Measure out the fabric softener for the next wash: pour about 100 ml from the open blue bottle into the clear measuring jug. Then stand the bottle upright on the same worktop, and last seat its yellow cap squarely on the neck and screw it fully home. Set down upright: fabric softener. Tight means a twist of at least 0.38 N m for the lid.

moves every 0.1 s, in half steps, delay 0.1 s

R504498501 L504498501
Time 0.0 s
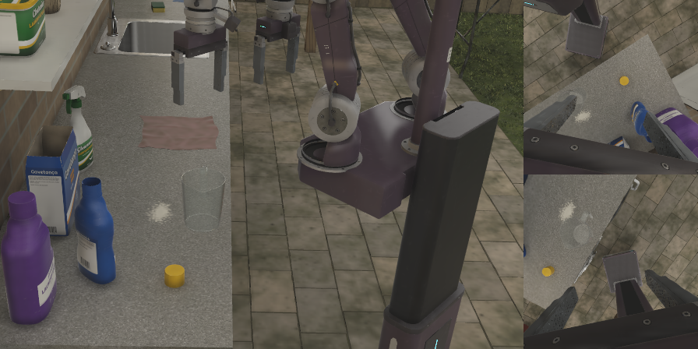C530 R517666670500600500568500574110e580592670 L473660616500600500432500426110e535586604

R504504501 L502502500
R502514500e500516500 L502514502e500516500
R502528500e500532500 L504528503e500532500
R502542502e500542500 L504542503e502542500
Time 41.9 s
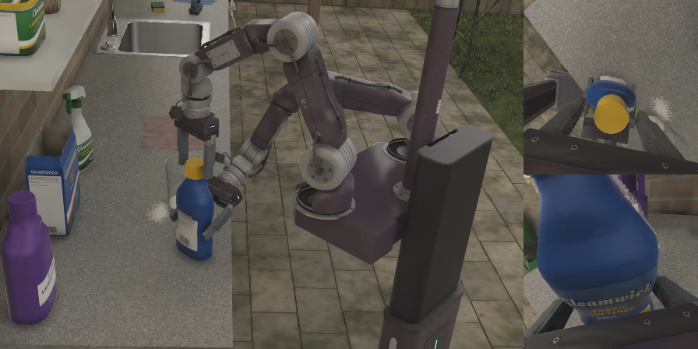C530 R467757632442547433424500565110e541672675 L471716636500600500430500571082e523621612

R548460554 L539444486
R555456559 L558450477
R557454560 L571462471
R552458555 L569472470
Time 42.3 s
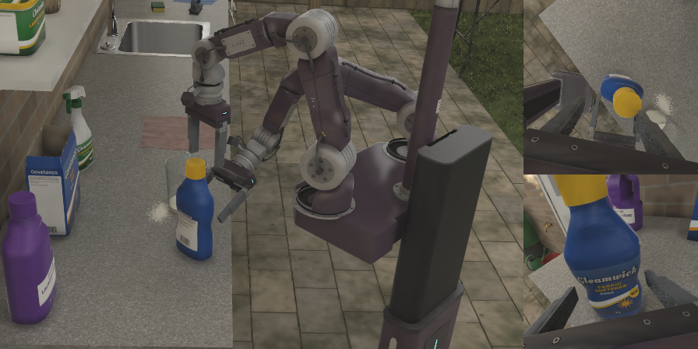C530 R477749643442547434425500566110e545662682 L479706632499600500430500571082e533617608

R542466545 L557478474
R528478531 L537486484
R514490514 L517494493
hold
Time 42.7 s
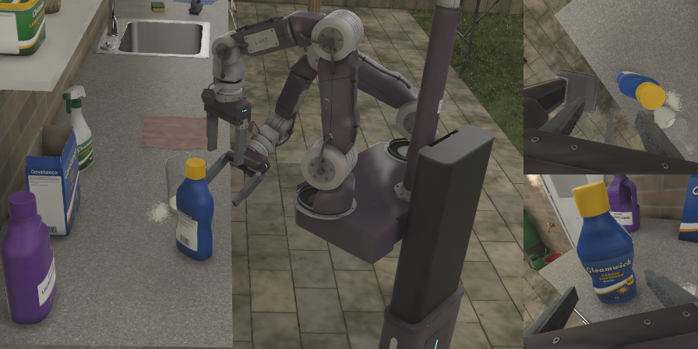C530 R484743651442547433424500566110e550654688 L489702628499600500430500571082e544615603

hold
R502498500
hold
hold
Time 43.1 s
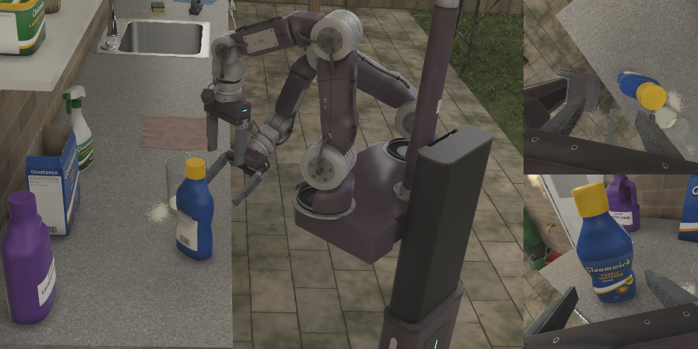C530 R484743652442547433424500565110e550654689 L489702628500600500430500571082e544615603

hold
hold
hold
hold
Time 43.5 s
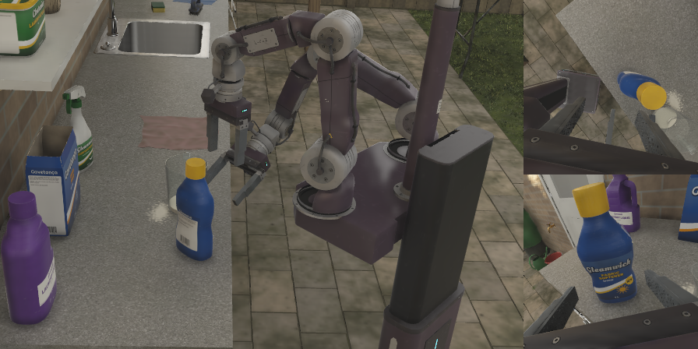C530 R484743652442547433424500565110e550654689 L489702628500600500430500571082e544615603

hold
hold
hold
hold
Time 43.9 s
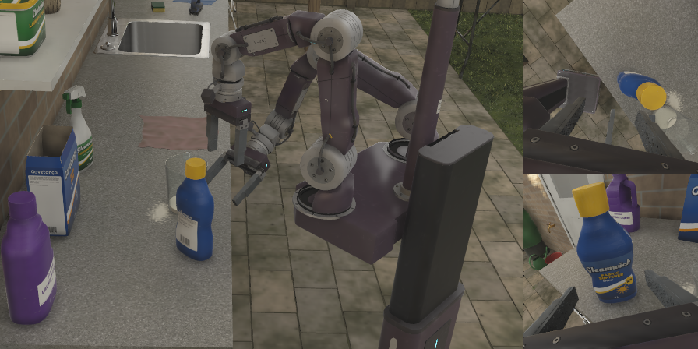C530 R484743652442547433424500565110e550654689 L489702628500600500430500571082e544615603

hold
hold
hold
hold
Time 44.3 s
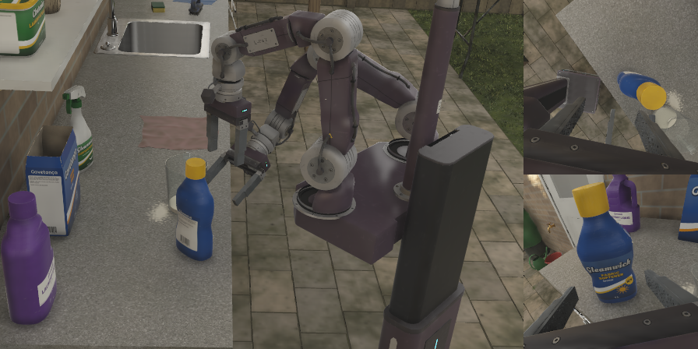C530 R484743652442547433424500565110e550654689 L489702628500600500430500571082e544615603

done
